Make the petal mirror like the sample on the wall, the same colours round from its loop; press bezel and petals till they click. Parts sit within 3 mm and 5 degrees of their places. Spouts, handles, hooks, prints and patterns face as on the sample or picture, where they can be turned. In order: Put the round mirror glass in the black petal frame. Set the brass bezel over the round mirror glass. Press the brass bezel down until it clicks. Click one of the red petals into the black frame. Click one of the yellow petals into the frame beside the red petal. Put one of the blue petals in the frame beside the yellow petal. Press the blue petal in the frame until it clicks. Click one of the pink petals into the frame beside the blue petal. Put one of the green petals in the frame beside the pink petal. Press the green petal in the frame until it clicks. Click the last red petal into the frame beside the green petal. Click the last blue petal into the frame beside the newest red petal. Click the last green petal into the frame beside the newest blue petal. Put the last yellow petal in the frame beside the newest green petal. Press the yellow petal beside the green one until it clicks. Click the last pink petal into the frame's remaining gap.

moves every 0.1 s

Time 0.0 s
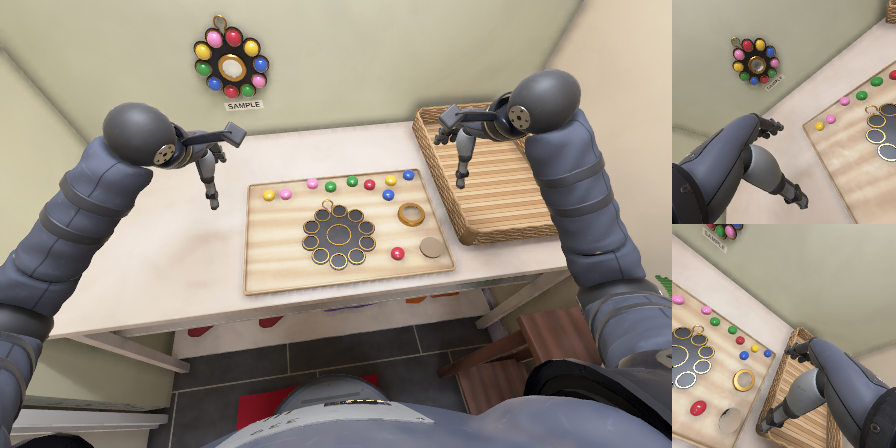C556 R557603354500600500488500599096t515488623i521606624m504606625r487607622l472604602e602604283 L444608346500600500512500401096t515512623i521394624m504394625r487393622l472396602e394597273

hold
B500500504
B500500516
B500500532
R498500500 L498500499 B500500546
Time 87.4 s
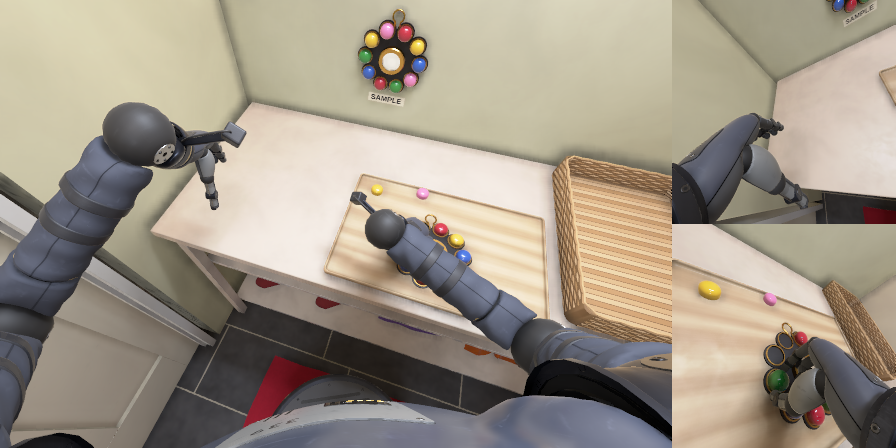C556 R542662339500600500582500558020t515523624i515571626m506545562r490542556l478541551e581622271 L443608346500600500512500401096t515512623i521394624m504394625r487393622l472396602e394597273

R502480501501500499500t500495500i500505500m500499503r500499502l500499501
R511486508503500496500m500499506r500497503l500499504
R520497514505500493500m500500507r500498506l500499503e511493506
R515508511m500500506l501499505e509495503
R506515504m500500505r500500503l501499504
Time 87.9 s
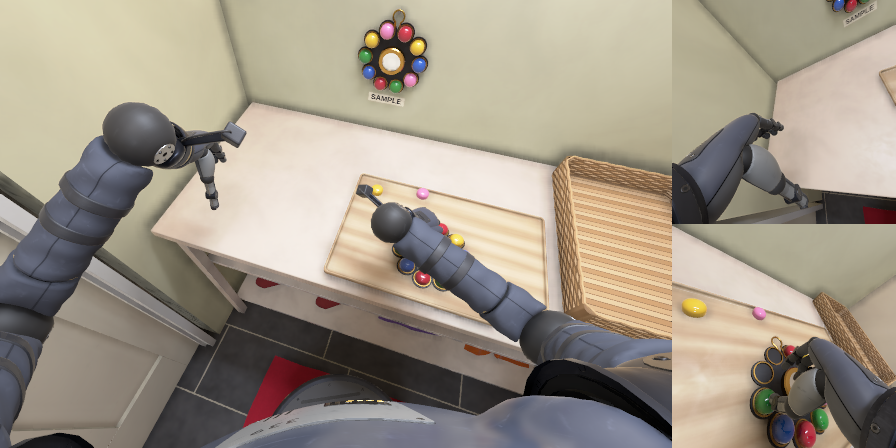C556 R548658344507600505582492557027t514518624i515576626m506544570r490540561l478540555e585620273 L443608346500600500512500401096t515512623i521394624m504394625r487393622l472396602e394597273

R501514499m500499504r500500502l501499504
Rr500500502l500500502
Rt502499501m500500502r500500502
Rr500500502l500500501
R502511499t503498502
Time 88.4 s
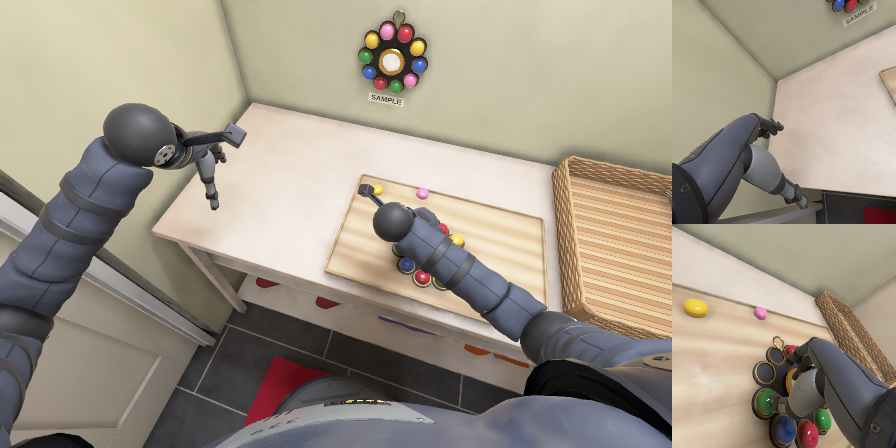C556 R548658344505600505582493557026t513519623i515576626m506544574r490540565l478539559e585620274 L444608346500600500512500401096t515512623i521394624m504394625r487393622l472396602e394598274

R502502500497500501500r500500501
R502493502495499504500t503498502
R497489513497492504500
R491489523499485501500t499500500
R485494534500482500500t499501499
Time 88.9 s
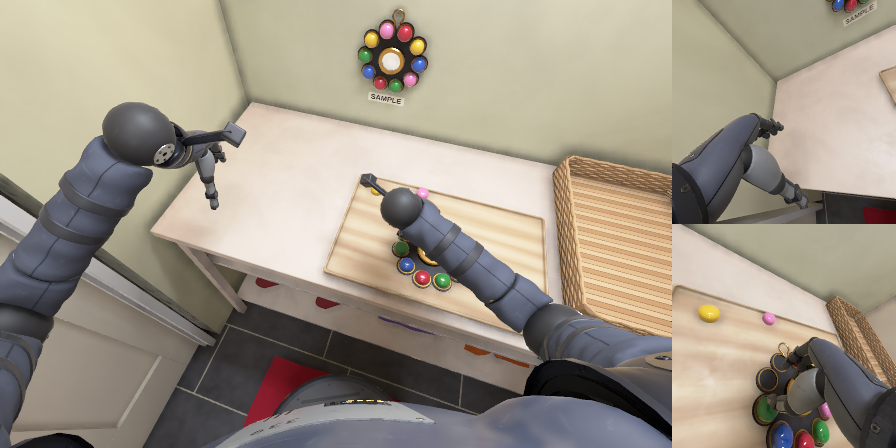C556 R547655349500600500574500567028t516517625i515576626m506544574r490540565l479539560e586618276 L443607346500600500512500401096t515512623i521394624m504394625r487393622l472396602e394597273

R481497544500482500500e491488528
R481500548500482500500e488487530
R481500549501482500500e486487528
R480502548501482500500e484486527
R481503546501482500500
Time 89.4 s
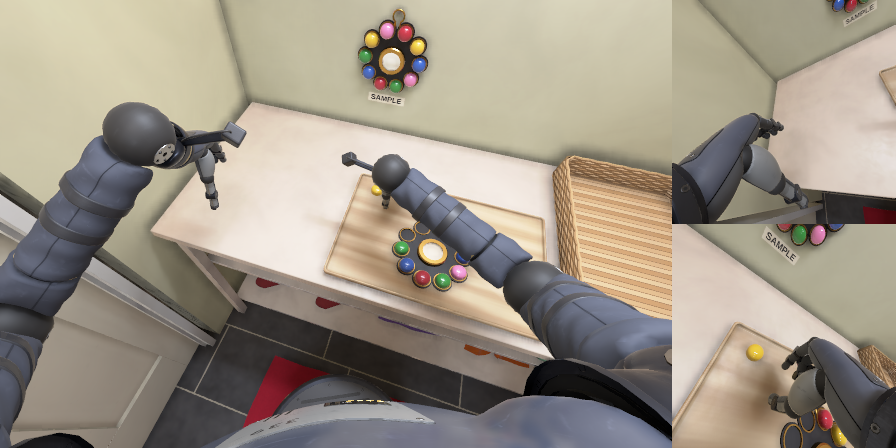C556 R537655374501600500548500588027t516518624i515576626m506544574r490540565l479539560e579611292 L443608346500600500512500401096t515512623i521394624m504394625r487393622l472396602e394597273

R484507538501481501500
R488510529501483501500
R494507516500490500500
hold
R500500499501499501500
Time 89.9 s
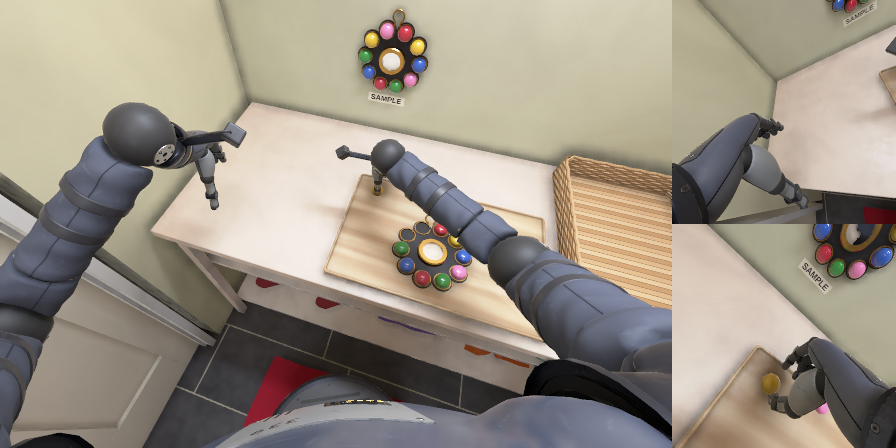C556 R532658388501600499526500597027t516518624i515576626m506544574r490540565l479539560e574606299 L443608346500600500512500401096t515512623i521394624m504394625r487393622l472396602e394597273

hold
hold
R500501500
hold
hold
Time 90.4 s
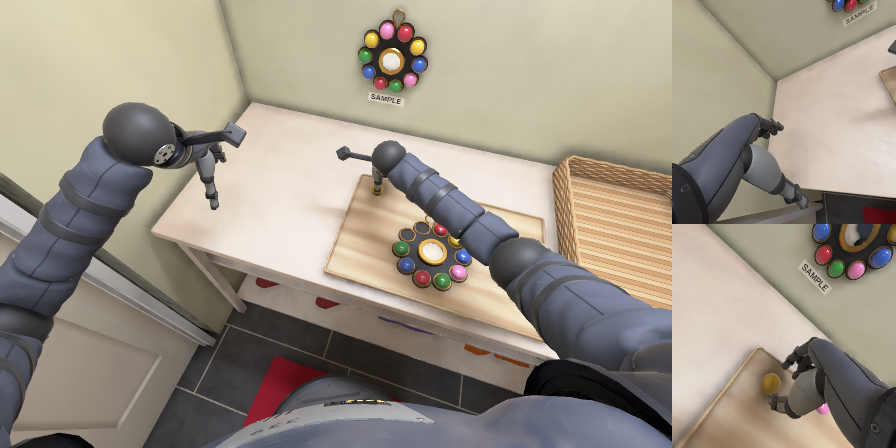C556 R532658388500600500525500597027t516518624i515576626m506544574r490540565l479539560e574607298 L443608346500600500512500401096t515512623i521394624m504394625r487393622l472396602e394597273

R498509499
R497517498
R498516499
R499510500
R500504500500500500500
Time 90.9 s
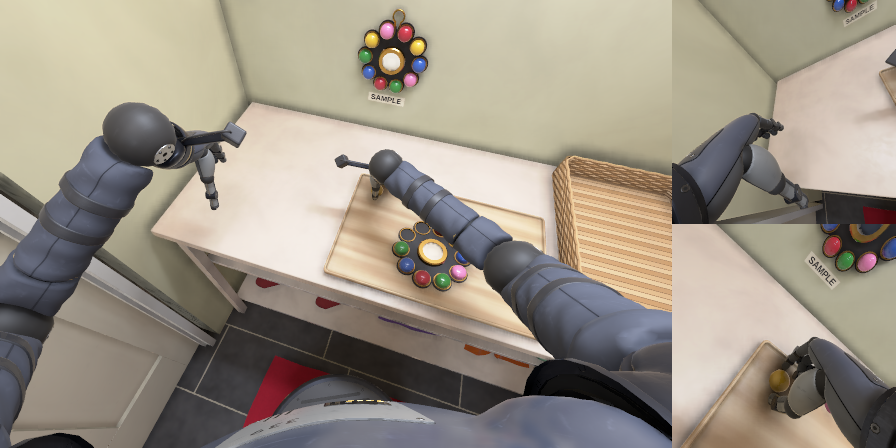C556 R531664387500600500525500597027t515518624i515576626m506544574r490540565l479539560e572608298 L443608346500600500512500401096t515512623i521394624m504394625r487393622l472396602e394597273

hold
hold
hold
Rt499505500i500494500
R500500500
Rt500505500i500494500
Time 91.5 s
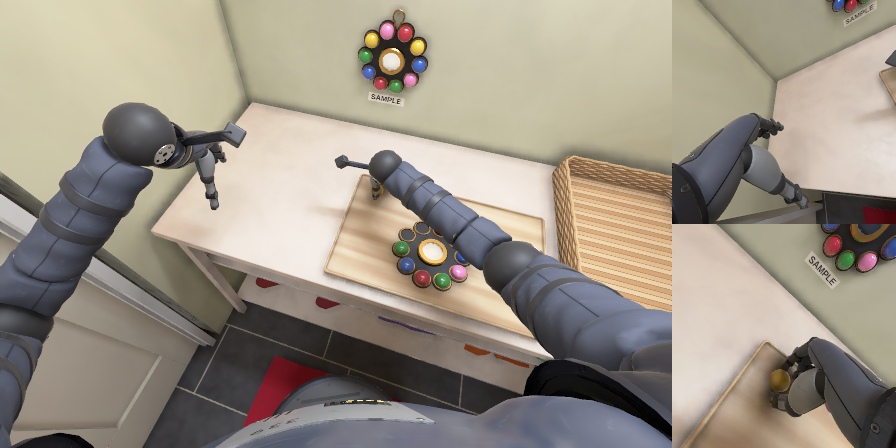C556 R531664387500600500526500597022t515521624i515573626m506544574r490540565l479539560e572608298 L443608346500600500512500401096t515512623i521394624m504394625r487393622l472396602e394597273

R500501500t500504500i500493500
Rt500504500i500493500
Rt500504500i500492500
R500499499i501494498
R500496499t501507498i502490497m500500498r500501498l500500498
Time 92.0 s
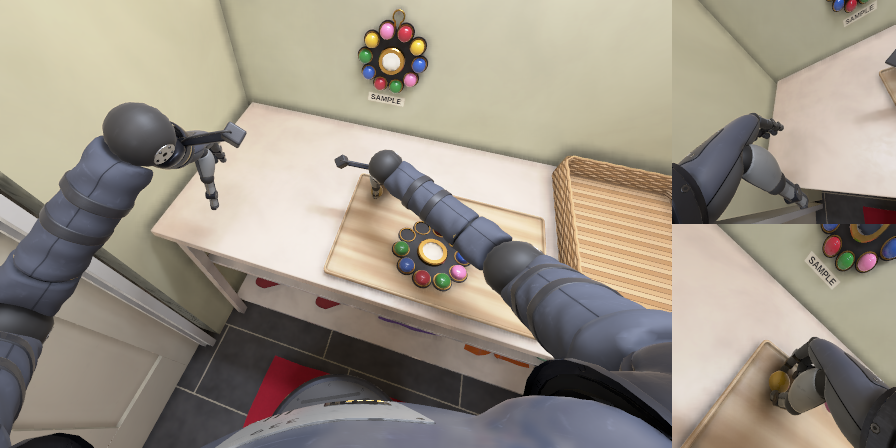C556 R531664387500600500526500597018t515523625i515568626m506544574r490540565l479539560e572608298 L443608346500600500512500401096t515512623i521394624m504394625r487393622l472396602e394597273

R500488500t501513496i502488496m500500497r500500497l501500497
R501479499500499500500m500500497
R504478492500492500500m500500497r500500497l501501497
R508483482500485500500t501512498m500500497r500500497
R515491470500483500500m500500497l500500498e543498482
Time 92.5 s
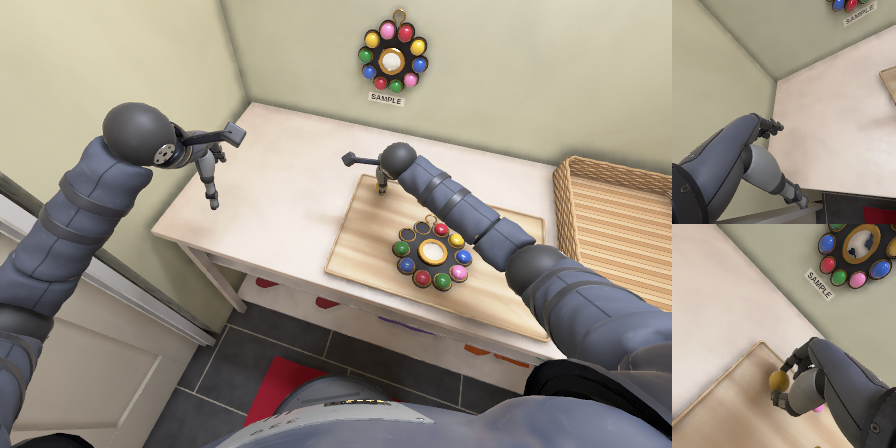C556 R533654381500600500511500599017t515524624i515568625m507544569r491540561l479540555e580607295 L444608346500600500512500401096t515512623i521394624m504394625r487393622l472396602e394597273

R519496462500482500500t502512498m500500497r500500497l500500498
R520499457499481500500
R521500455499481501500m500500497r500501497l500501498
R520501455499482501500
R519501458500482500500m500500497l500501498
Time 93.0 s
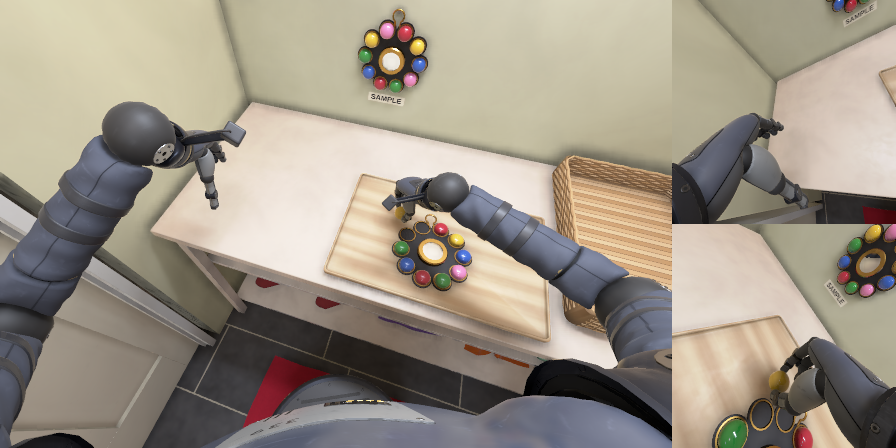C556 R544654358500600500476500597017t515524624i515568625m507544565r491541557l479541552e606603280 L443607346500600500512500401096t515512623i521394624m504394625r487393622l472396602e394597274

R515503467500482500500r499501499
R511507477499483500500
R506513488499489500500m500501499r499502499l500501499
R502517497
R500512500
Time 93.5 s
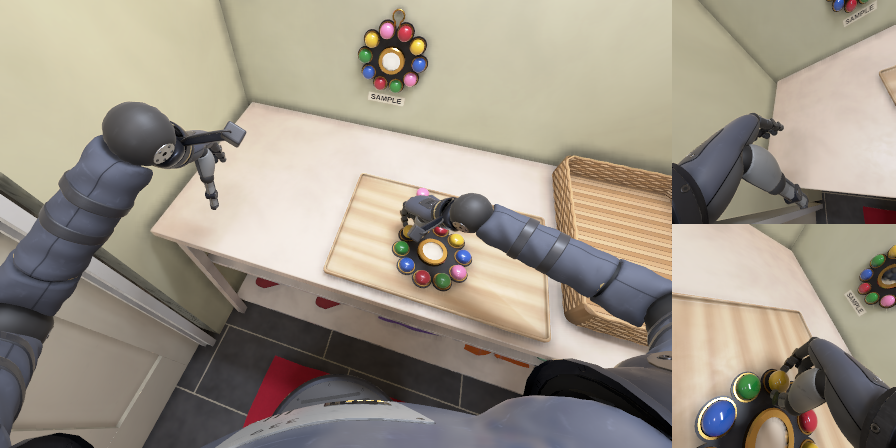C556 R548660349500600500457500590017t515524624i515568625m507545563r490543556l478542551e616597272 L443607346500600500512500401096t515512623i521394624m504394625r487393622l472396602e394597273

hold
hold
hold
hold
R499502502
R498505503
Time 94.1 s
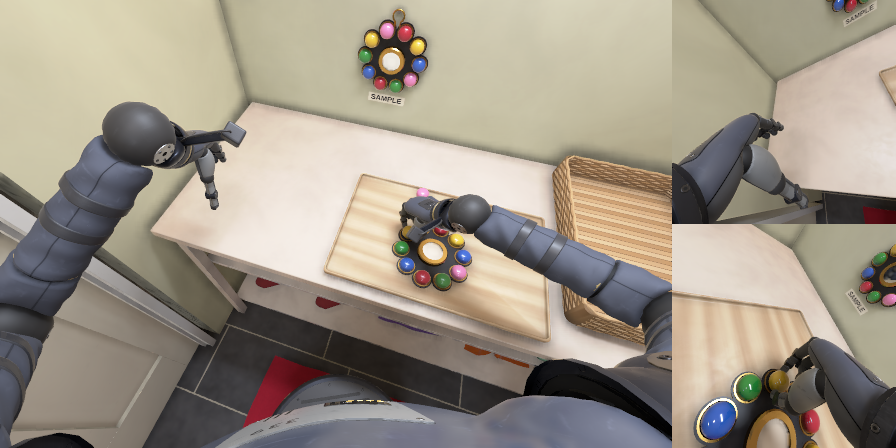C556 R548661350500600500457500590017t515524624i515568625m507545563r490543556l478542551e615597273 L443607346500600500512500401096t515512623i521394624m504394625r487393622l472396602e394597273

R499506501
R500505500
R500503500
R500501500
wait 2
Rt501506499i501494499
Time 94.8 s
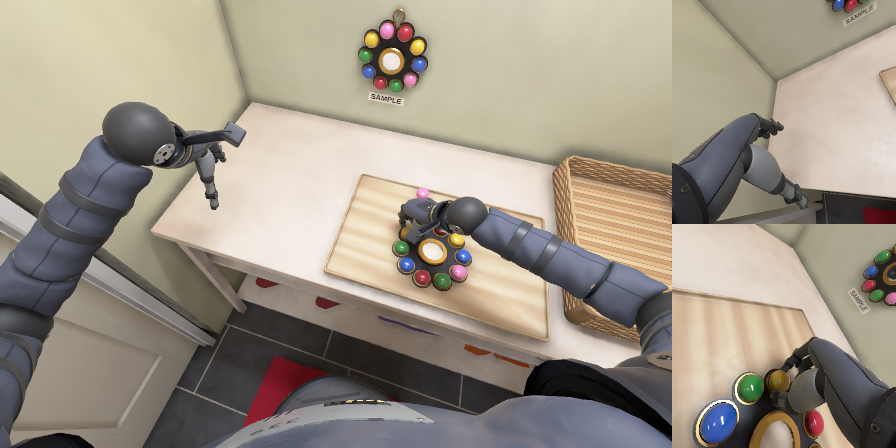C556 R548663350501600500457500590017t515524624i515568625m507545563r490543556l478542551e614598273 L443607346500600500512500401096t515512623i521394624m504394625r487393622l472396602e394597274

R500500500t500501500i500500501
R500499500t500498500i500502500
R500497500t500497500i500502500
R500488500t500496500i500503499
R499481502501500501500t500495500i500505500m500499503r500499502l500499501
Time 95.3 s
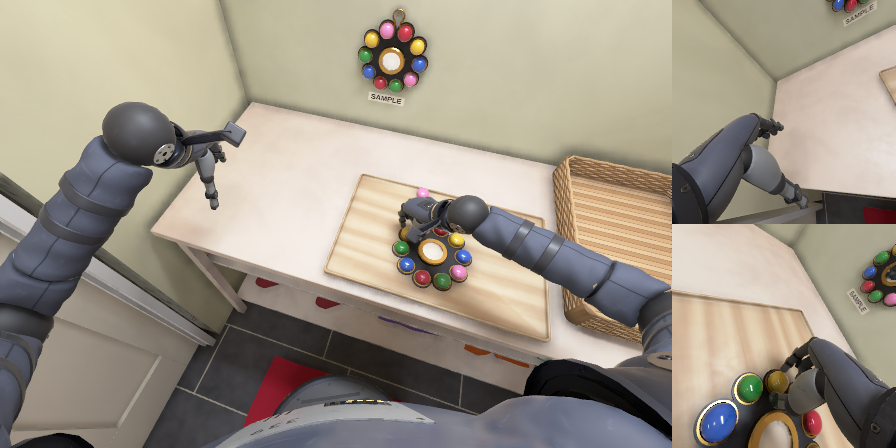C556 R548660350500600500457500590022t515521625i515571625m507545563r490543556l478542551e615598273 L443607346500600500512500401096t515512623i521394624m504394625r487393622l472396602e394597273

R495486512504500503500t500497500m500499507r501497503l501497503
R492496520507500504500i500503500m500498507r500498506l500499504e493504506
R494508516506500502500m500500506r500499504l500499503e492506503
R498516506m500500504r500500503l501499505
R500515499500500500500m500500503r500500502
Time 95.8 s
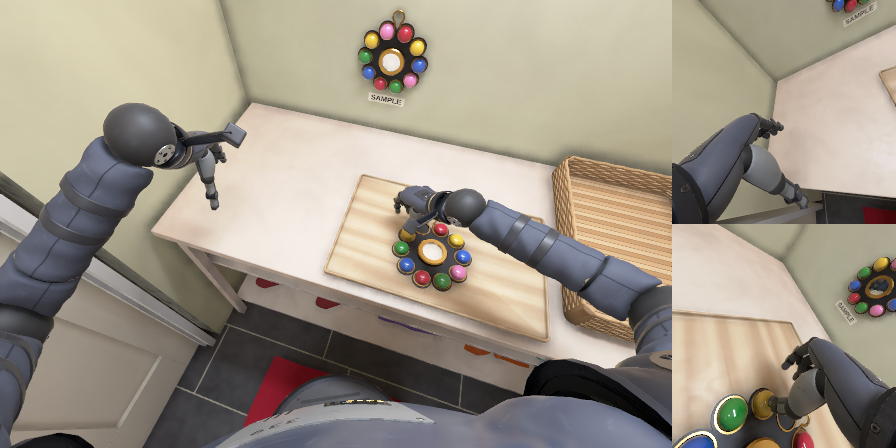C556 R545658357496600508458491590029t515516624i515575625m507543571r490540561l478540555e613599275 L444608346500600500512500401096t515512623i521394624m504394625r487393622l472396602e394597273

Rt500503500r500500502l501500504
Rm500500501r500500502l500500502
Rr500500502
R502513499t502503501r500500502
R501504500496500498500
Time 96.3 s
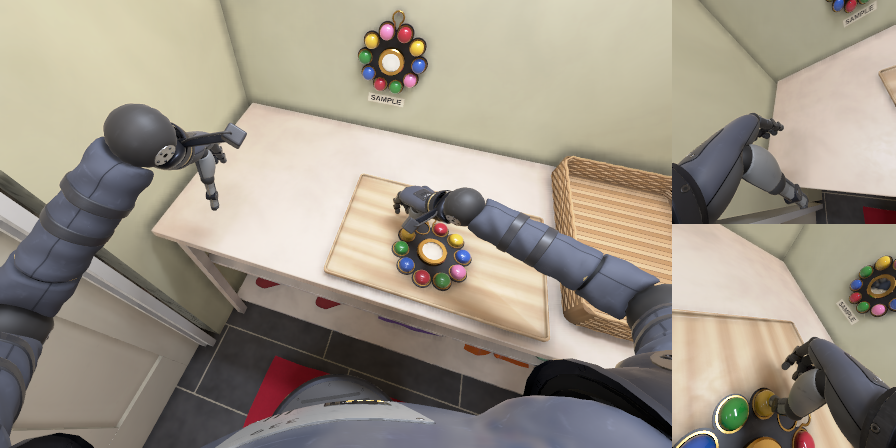C556 R545658358497600507457492590028t514516624i515575625m507543574r490540565l479539559e613599276 L443608346500600500512500401096t515512623i521394624m504394625r487393622l472396602e394598274

R501495501493499496500r500500501
R503489507496493498500
R508489511499485500500t500499500
R515494518500482500500
R520497527500482500500
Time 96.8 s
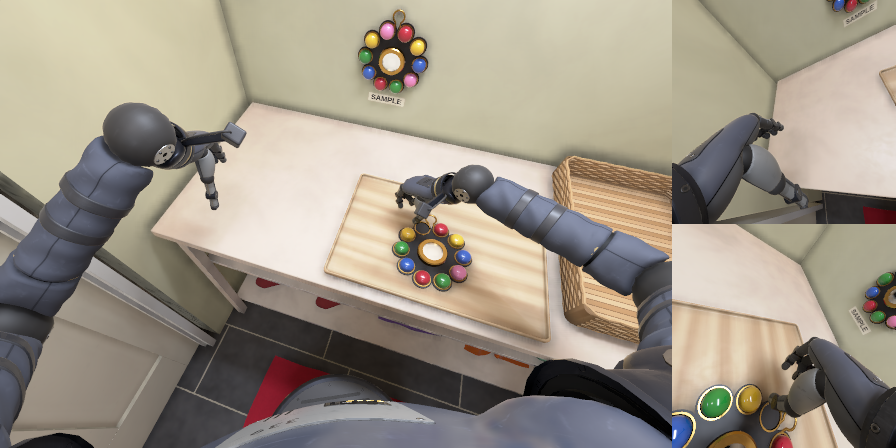C556 R549655362500600500441501581026t515519625i515575625m507543574r490540566l479539560e613592282 L443608346500600500512500401096t515512623i521394624m504394625r487393622l472396602e394597274

R523499534500482500500
R524501536500482500500
R522502534500482500500
R520503529501481500500
R515507522501481500500
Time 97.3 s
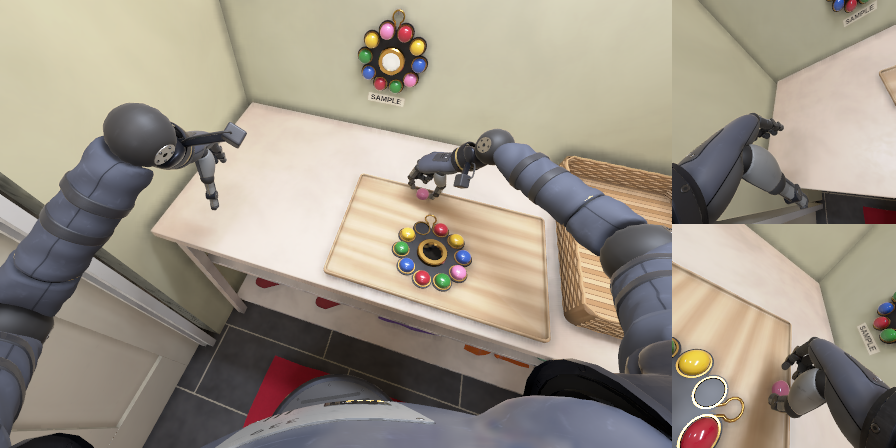C556 R561655380500600500418500557026t515518625i515575625m507543574r490540566l479539560e604590295 L443608346500600500512500401096t515512623i521394624m504394625r487393622l472396602e394597273

R510510514500483500500
R505507507500489500500
hold
hold
hold
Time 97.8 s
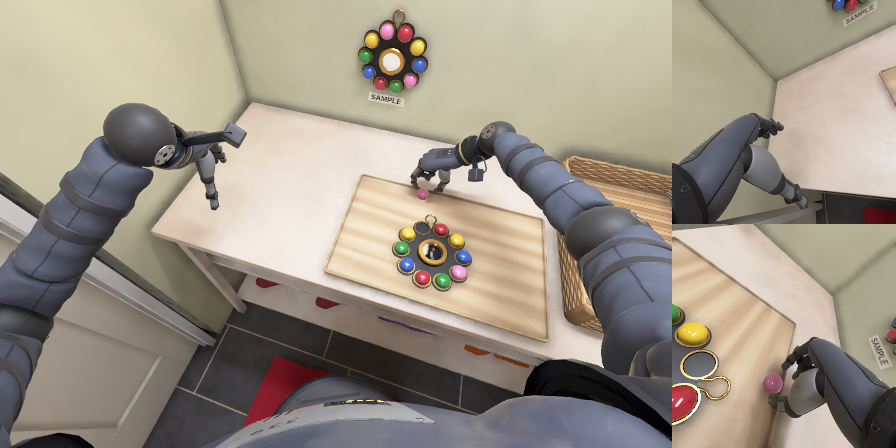C556 R564658384499600500409500542026t515518625i515575625m507543574r490540566l479539560e596590301 L443608346500600500512500401096t515512623i521394624m504394625r487393622l472396602e394597273

hold
hold
R500510501
R500517502
R500516502
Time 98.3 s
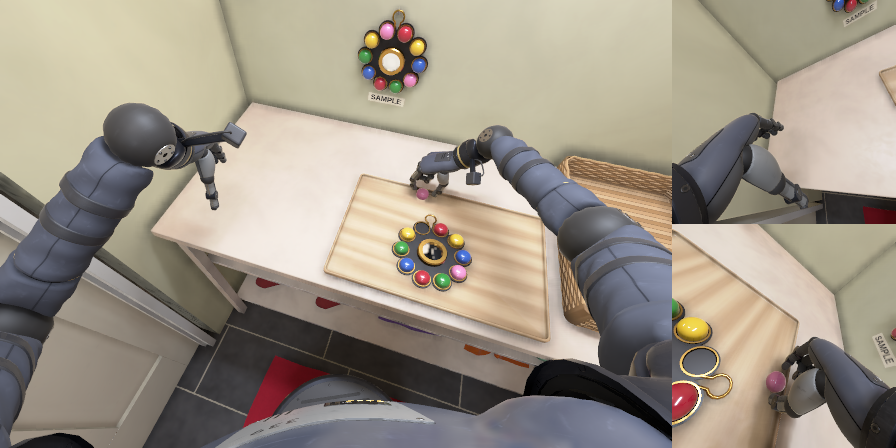C556 R564662384500600499409500542026t515518625i515575625m507543574r490540566l479539560e594591302 L443608346500600500512500401096t515512623i521394624m504394625r487393622l472396602e394597273

R500510501
hold
hold
hold
hold
Rt500506500i500495500
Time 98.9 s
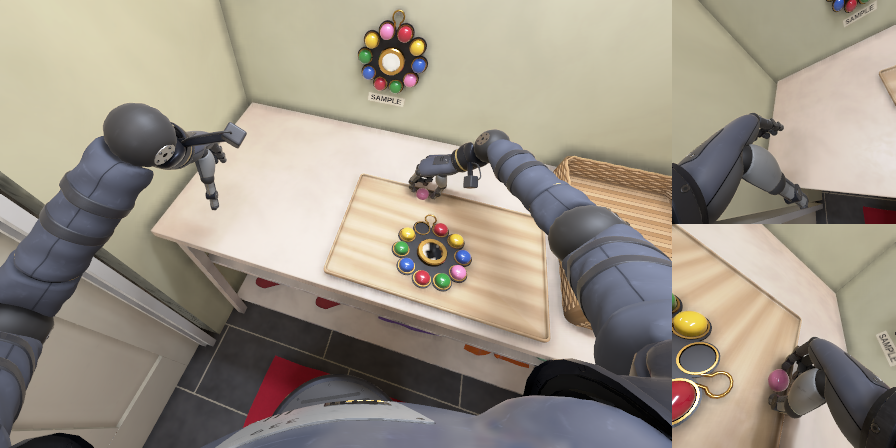C556 R564664384500600500409500542026t515518625i515575625m507543574r490540566l479539560e592592303 L443608346500600500512500401096t515512623i521394624m504394625r487393622l472396602e394597273

R500501500
Ri500495500
Rt500506500i500495500
R500502500t500506500i500495500
Rt500506499i500495500
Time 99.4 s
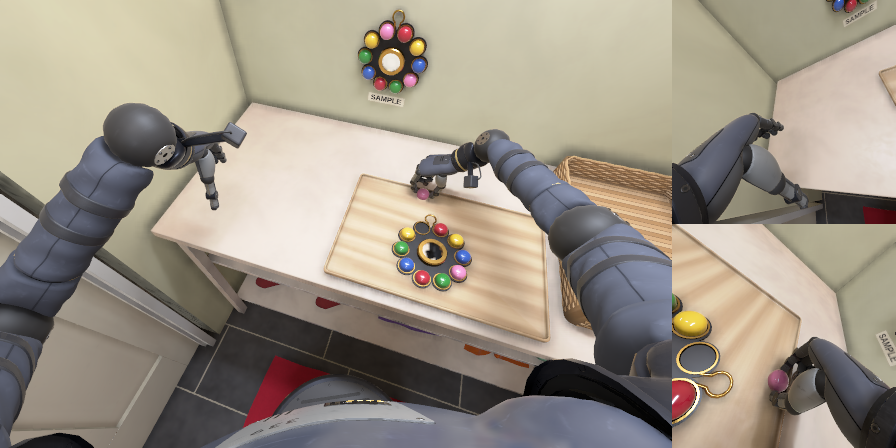C556 R564664384500600500409500542019t515523625i515570625m507543574r490540566l479539560e592592303 L443608346500600500512500401096t515512623i521394624m504394625r487393622l472396602e394597273

R500500500t500504499i501498500
R500497500t500508498i501494498m500500499r500500499l500500499
R500488500t501511497i502489497m500500497r500500497l501500497
R500479498501501500500t501512497i502487497
R499478491501507499500i501488497m500500497r500500497l501501497
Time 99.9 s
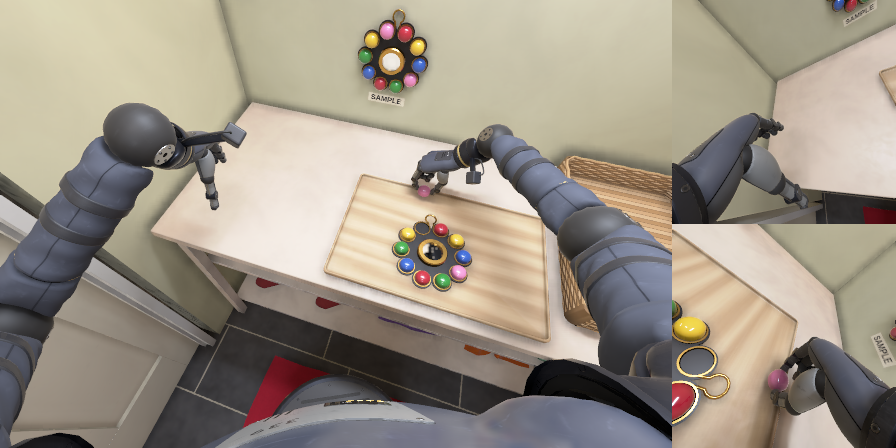C556 R564659384500600500409500542016t515525624i516568625m507543571r490540563l479539557e596591301 L443608346500600500512500401096t515512623i521394624m504394625r487393622l472396602e394597273

R498483482500514500500m500500497r500500497l501500497
R496491469500517500500m500500497l500500498
R493497458500517500500m500500497r500500497l500500498
R491499453500517501500e536489465
R491499455500517501500m500500497r500501497l500501498
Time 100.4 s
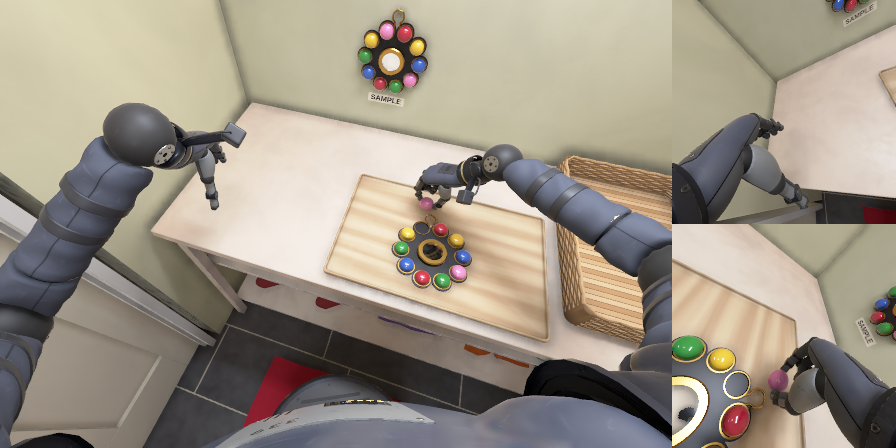C556 R562655369501600500424501565016t515525624i515568625m507543567r490540560l479539554e616588283 L443608346500600500512500401096t515512623i521394624m504394625r487393622l472396602e394597273

R492502465499517501500
R494506477499516501500
R497512489500510501500m500501498r499501499l500501499
R499516497
R499511500
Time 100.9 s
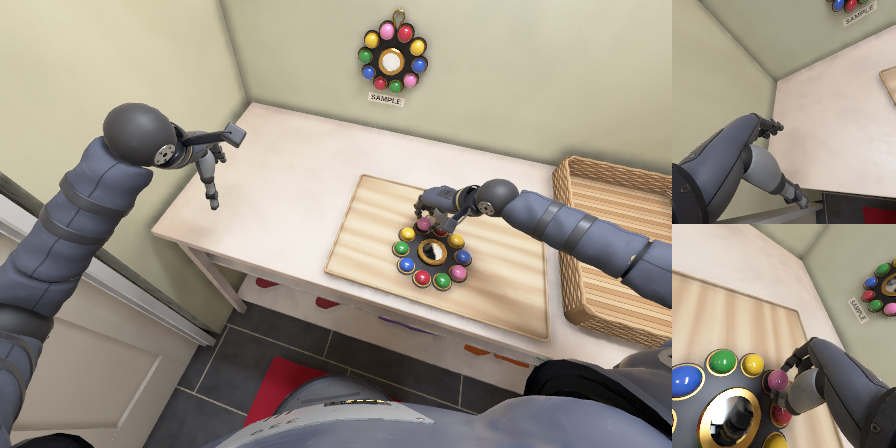C556 R559660355500600500442500582016t515525624i515568625m507544564r490541557l478541552e620588275 L443608346500600500512500401096t515512623i521394624m504394625r487393622l472396602e394597273

R500504500m500501499r500501499l500501499
hold
hold
R500499500
hold
hold
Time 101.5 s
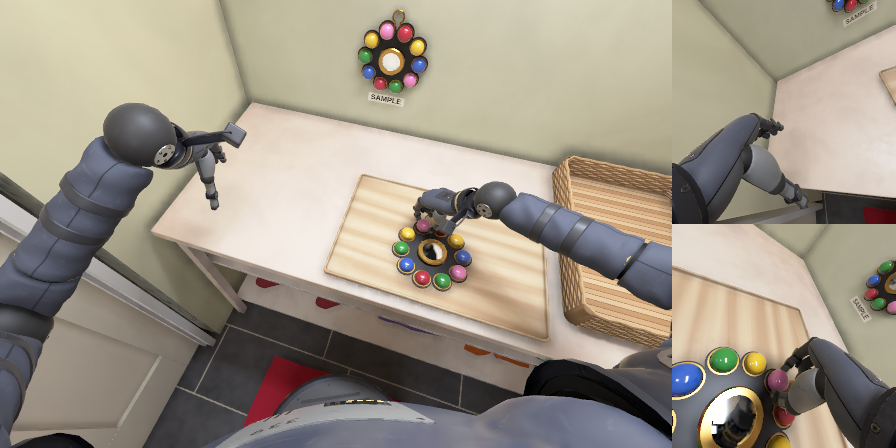C556 R559661355500600500442500582017t515525624i515568625m507545563r490542556l478542551e620589275 L443608346500600500512500401096t515512623i521394624m504394625r487393622l472396602e394597273

R500502501
R500504501
R500505501
R500505500
R500504500
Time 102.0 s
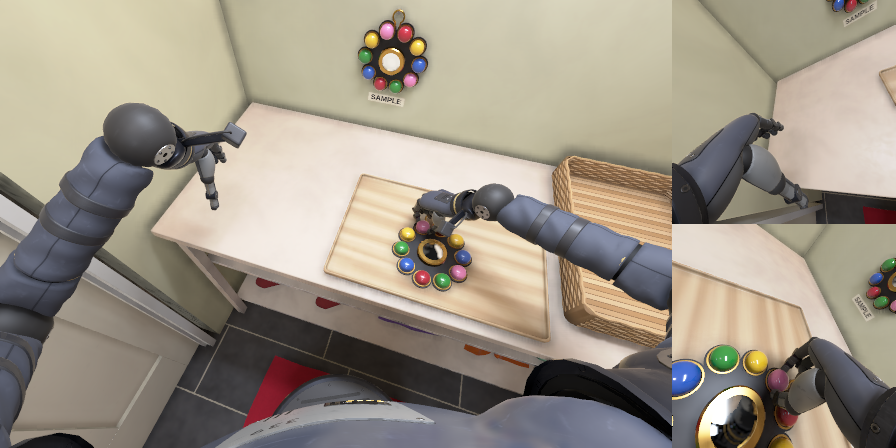C556 R559663355500600500442500582017t515525624i515568625m507545563r490542556l478542551e619590276 L443608346500600500512500401096t515512623i521394624m504394625r487393622l472396602e394597273

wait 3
R500500500t500509498i501492498r500501500
R500499500t500503500i500497500
Rt500499500i500501500r500499500
R500497500t500498500i500502500r500499500
R500488500t500497500i500503500
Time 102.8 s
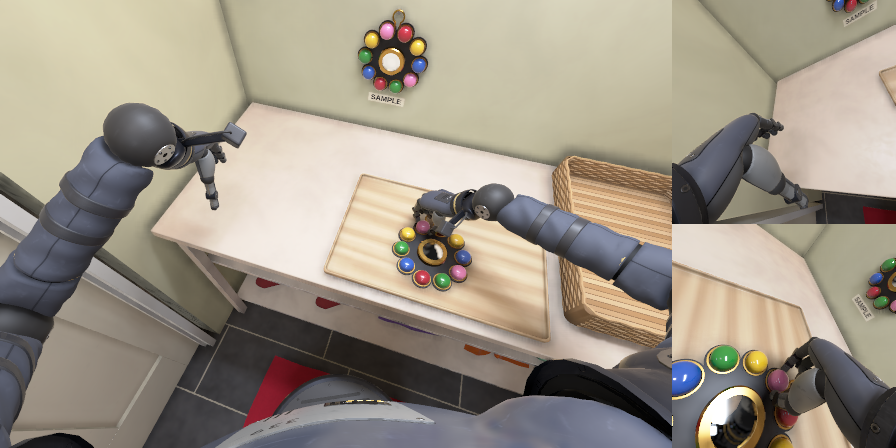C556 R559662355500600500442500582020t515523625i515570625m507545563r490542556l478542551e619589276 L443608346500600500512500401096t515512623i521394624m504394625r487393622l472396602e394597273

R498480502t500496500i500504500
R492485510504500503500t500496500i500504500m500499505r500500503l500498504
R486497518507500505500i500503500m500498507r500499503l500499503
R489510514505500504500m500498507r500499507l501498505
R496516506t500499500m499500506l500500503
